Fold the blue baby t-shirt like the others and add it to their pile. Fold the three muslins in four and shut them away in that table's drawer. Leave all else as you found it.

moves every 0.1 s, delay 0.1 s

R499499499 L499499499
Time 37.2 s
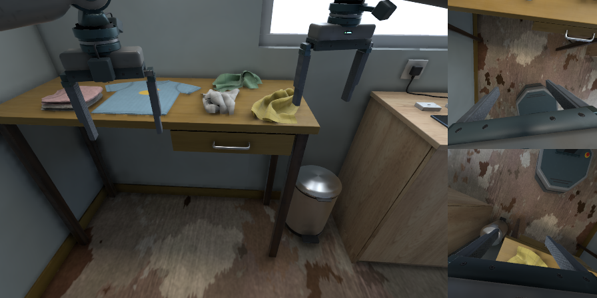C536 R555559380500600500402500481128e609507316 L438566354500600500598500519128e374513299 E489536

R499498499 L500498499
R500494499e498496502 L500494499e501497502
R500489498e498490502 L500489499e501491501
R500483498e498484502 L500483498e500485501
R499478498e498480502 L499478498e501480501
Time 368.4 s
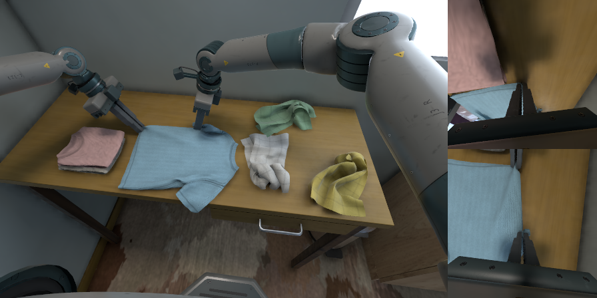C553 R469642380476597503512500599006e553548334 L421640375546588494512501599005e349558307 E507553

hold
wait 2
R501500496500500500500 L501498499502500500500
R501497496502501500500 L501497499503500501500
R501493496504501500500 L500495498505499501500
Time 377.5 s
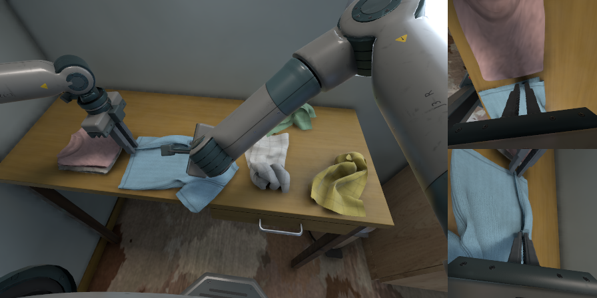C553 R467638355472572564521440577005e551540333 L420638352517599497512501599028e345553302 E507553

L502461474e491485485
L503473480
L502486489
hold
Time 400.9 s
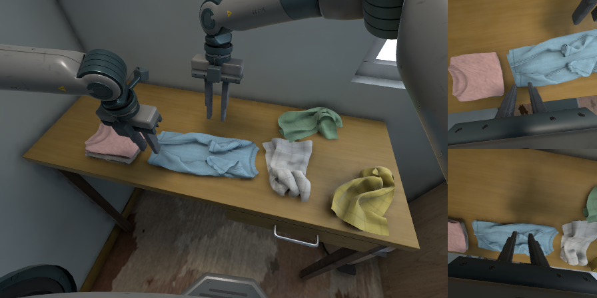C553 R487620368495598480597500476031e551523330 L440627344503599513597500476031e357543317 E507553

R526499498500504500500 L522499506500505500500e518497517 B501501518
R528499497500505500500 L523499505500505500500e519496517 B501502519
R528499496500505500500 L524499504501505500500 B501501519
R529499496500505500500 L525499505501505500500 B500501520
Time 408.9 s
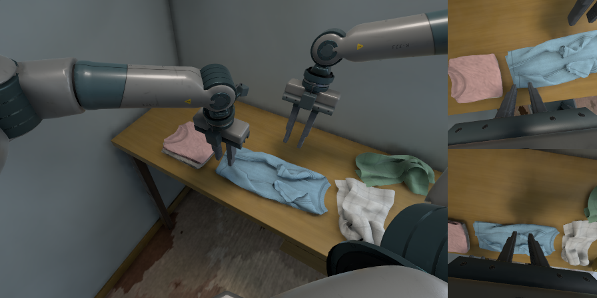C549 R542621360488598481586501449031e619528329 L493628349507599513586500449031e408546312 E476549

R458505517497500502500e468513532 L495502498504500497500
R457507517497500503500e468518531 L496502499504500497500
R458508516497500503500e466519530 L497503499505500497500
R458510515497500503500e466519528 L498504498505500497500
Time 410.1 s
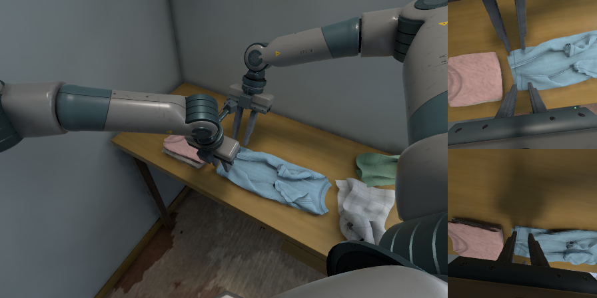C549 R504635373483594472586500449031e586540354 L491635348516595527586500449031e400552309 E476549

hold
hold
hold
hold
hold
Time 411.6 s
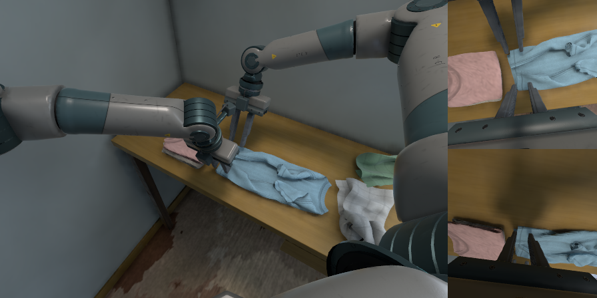C549 R502637373483594472586501449031e584541355 L490637348516595527586500449031e399553309 E476549

R500508497 L503508499
R500508497 L503508499
R500509497 L503509500
R500509497 L503509500
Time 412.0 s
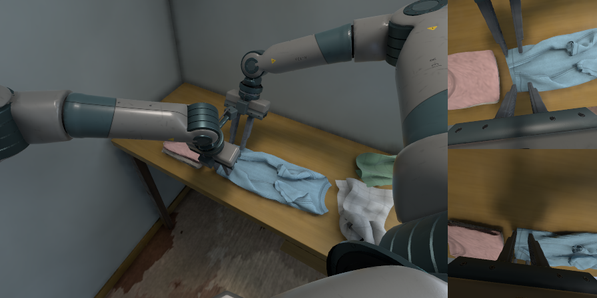C549 R503640373483594472586501449031e584542356 L492640348516595527586500449031e400556310 E476549

R500508497 L503508500
R500506497 L502506499
L501504499
R500501498500500500496 L501502499500500500497
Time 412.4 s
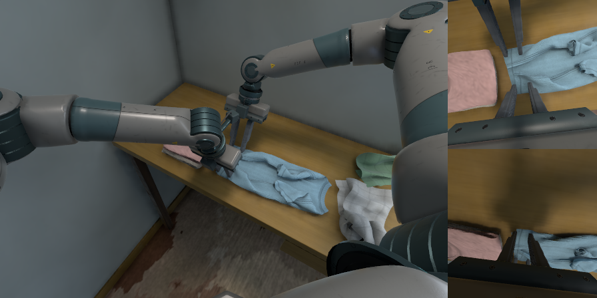C549 R503643372483594472586501449031e584544356 L493643349516595527586500449031e402558310 E476549

R501500498 L501500498
R502500498500500500496 L502500498500500500492
R502500498 L502500497
R502499498500500500496 L502500497500500500497
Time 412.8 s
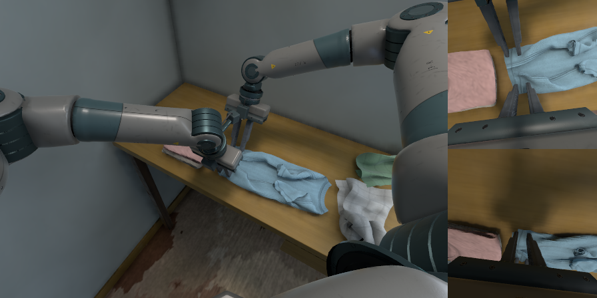C549 R503643372483594472586501449023e584544356 L493643349516595527586500449022e402558310 E476549

R503499497 L502500497
R503499497500500500496 L502500497500500500496
R503500497 L502500497
R502500497500500500496 L502500497500500500496
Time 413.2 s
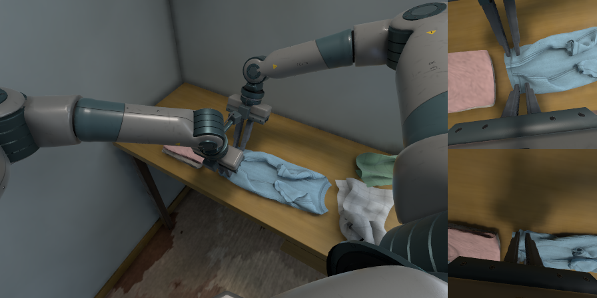C549 R504643372483594472586501449015e585544356 L494643348516595527586500449015e403558310 E476549

R502499497 L502500497
R502499497500500500494 L502499497500500500494
R503499497500500500494 L503499497500500500494
R503500496 L504499497
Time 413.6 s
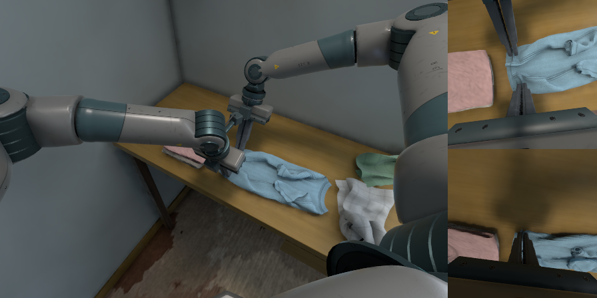C549 R505643371482594472586501449004e586544355 L495643348516595527586500449003e404558311 E476549

R503500497 L503499497
hold
R501499498500500500490
hold
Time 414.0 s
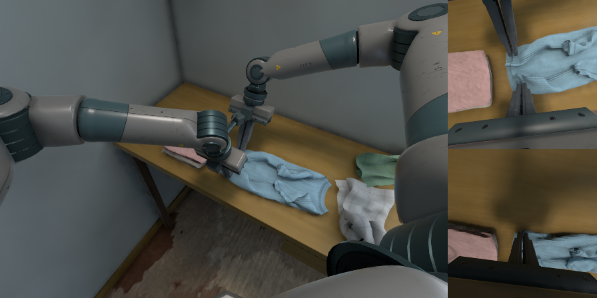C549 R506643371482594472586501449004e587544355 L496643347516595527586500449003e404558311 E476549

hold
hold
R499495499 L499495499
R498490499 L498489499
R496484499 L496483499
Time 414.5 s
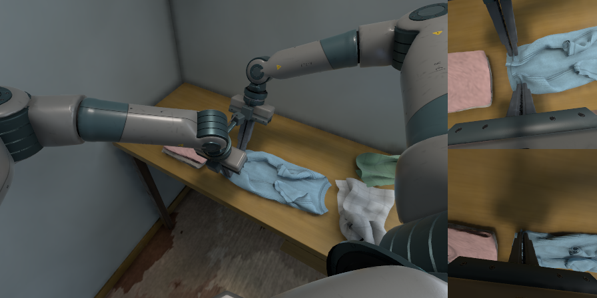C549 R506642370482594472586501449004e587544354 L496642347516595527586500449003e404558311 E476549

R495480499e495488501 L495479499
R493478500e495489501 L493478500
R493478500e495490501 L491478501
R491478500e493492502 L489479502
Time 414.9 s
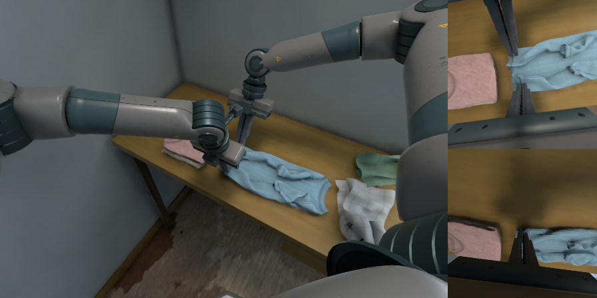C549 R504636371482594472586501449004e587540354 L494636347516595527586500449003e403554310 E476549

R490479501 L489479502
R488480502 L487479503
R487481502 L485481503
R488483501 L485484503
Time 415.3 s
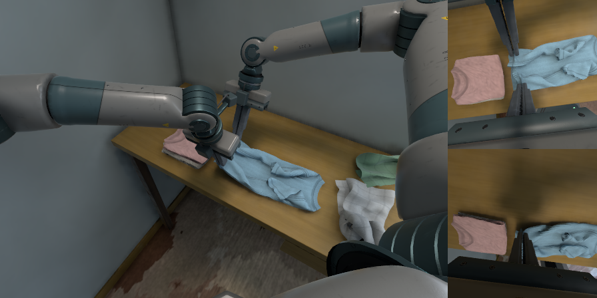C549 R501630372482594472586501449004e585537355 L490629349516595527586500449003e399549309 E476549

R489486501 L488487502
R493491500 L492491501
hold
hold
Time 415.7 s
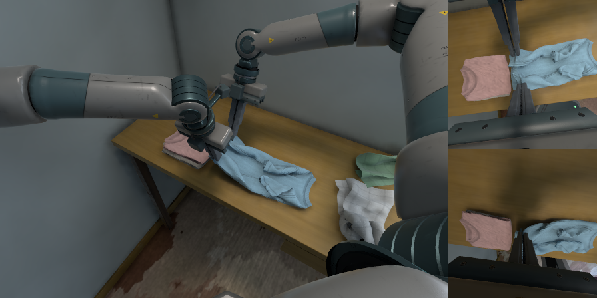C549 R498626372482594472586501449004e583535355 L486625350516595527586500449003e396546308 E476549

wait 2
L499499499
R499498499 L498499499
R495497500 L495498500
R491496501 L490497502
R484495503 L484495504
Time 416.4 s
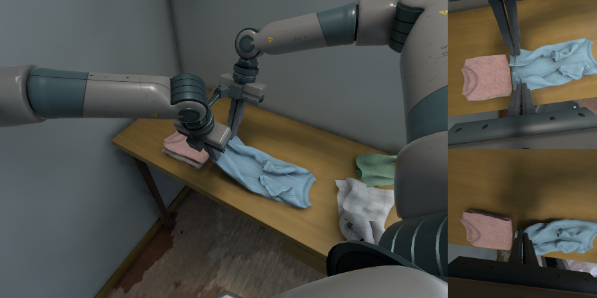C549 R497625372482594472586501449004e582535355 L486625350516595527586500449003e395546307 E476549

R479494505 L478494506
R475494507 L475494508
R473494509501500500500 L473495509
R473495510 L472496511
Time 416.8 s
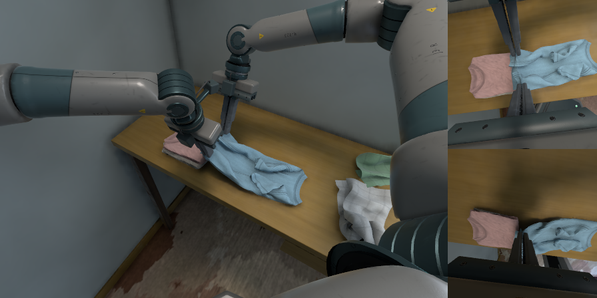C549 R491624374482594472586500449004e576535358 L479624352516595527586500449003e390545305 E476549

R473497512 L472497512
R474499513 L472498514
R473500514 L473499514
R473500515 L473501515
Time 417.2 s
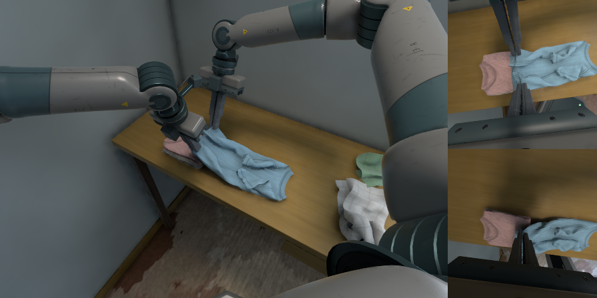C549 R482623379483594472586501449004e567535360 L470623357516595527586500449003e384545302 E476549

R474501515 L473502515
R475503515 L474503515501500500500
R476504514 L475504515
R478507514 L477508514
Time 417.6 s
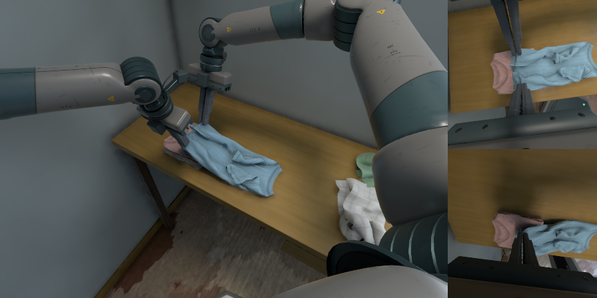C549 R474624384483594472586501449004e557537362 L461624362516595527586500449003e379546299 E476549

R480511514 L479511514
R482515513 L482515513
R485517512 L484517512
R489517509 L487517510
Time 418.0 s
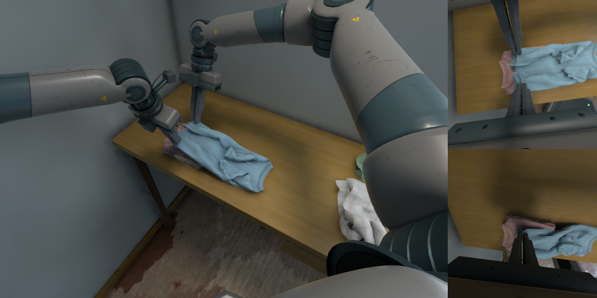C549 R467627390483594472586501449004e548541363 L454627368516595527586500449003e377549298 E476549

R492513507 L491514507
R495508504 L495508504
hold
R499501499
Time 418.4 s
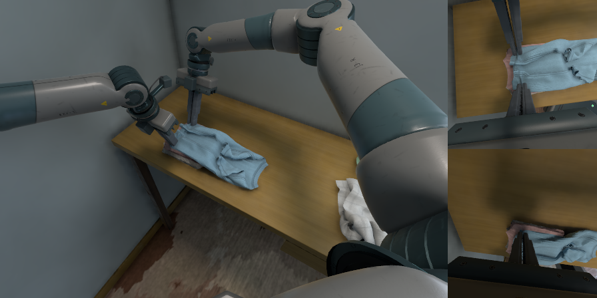C549 R464632393482594472586501449004e543545363 L451633371516595527586500449003e376553297 E476549

hold
hold
hold
R497499500500500500510 L497499501500500500511
R495499502500500500524 L495499502500500500525
